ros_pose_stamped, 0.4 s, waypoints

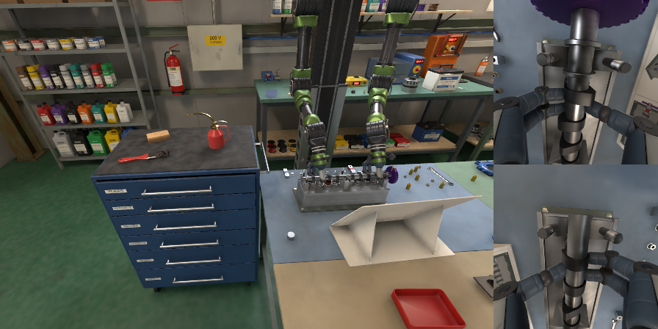R 508 -217 119, -1 0 -100, -99 -16 1, 19, tips 0 -18 127, 12 22 130, -12 16 128. L 510 49 115, 0 0 -100, 100 0 0, 19, tips 0 17 126, 12 -19 130, -12 -19 130. Base. Camera 1364 -581 802, -83 4 -56, 6 100 -2
right_pose: {position: {x: 0.5083, y: -0.2167, z: 0.1192}, orientation: {x: 0.762, y: -0.647, z: -0.002, w: 0.002}}
right_gripper: {position: 0.0194}
right_thumb: {thumb_x: 0.0000, thumb_y: -0.0180, thumb_z: 0.1271}
right_index: {index_x: 0.0115, index_y: 0.0216, index_z: 0.1303}
right_middle: {middle_x: -0.0115, middle_y: 0.0156, middle_z: 0.1276}
left_pose: {position: {x: 0.5101, y: 0.0488, z: 0.1154}, orientation: {x: -0.708, y: -0.706, z: -0.002, w: 0.001}}
left_gripper: {position: 0.0190}
left_thumb: {thumb_x: 0.0000, thumb_y: 0.0170, thumb_z: 0.1261}
left_index: {index_x: 0.0115, index_y: -0.0191, index_z: 0.1296}
left_middle: {middle_x: -0.0115, middle_y: -0.0193, middle_z: 0.1298}
base: {forward: 0.0000, left: 0.0000, turn_left: 0.000}

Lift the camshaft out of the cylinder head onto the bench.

right_pose: {position: {x: 0.5074, y: -0.2170, z: 0.1278}, orientation: {x: 0.763, y: -0.646, z: -0.001, w: 0.001}}
right_gripper: {position: 0.0044}
right_thumb: {thumb_x: 0.0000, thumb_y: 0.0003, thumb_z: 0.1129}
right_index: {index_x: 0.0115, index_y: 0.0025, index_z: 0.1196}
right_middle: {middle_x: -0.0115, middle_y: 0.0054, middle_z: 0.1216}
left_pose: {position: {x: 0.5101, y: 0.0488, z: 0.1248}, orientation: {x: -0.708, y: -0.706, z: -0.002, w: 0.000}}
left_gripper: {position: 0.0034}
left_thumb: {thumb_x: 0.0000, thumb_y: -0.0024, thumb_z: 0.1136}
left_index: {index_x: 0.0115, index_y: -0.0001, index_z: 0.1197}
left_middle: {middle_x: -0.0115, middle_y: 0.0007, middle_z: 0.1198}
base: {forward: 0.0001, left: 0.0000, turn_left: 0.000}
